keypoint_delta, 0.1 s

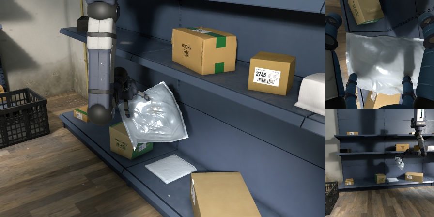R -148 584 1551, 11 67 73, 99 1 -16, 150, tips 0 -86 147, 86 0 146, 0 86 147, -86 0 146. Base. Camera 1217, 0 38 93, 100 -1 0

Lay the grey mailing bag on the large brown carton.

R502499500507502499498498501t500499500i500500501m504503498r500501500 B500508500
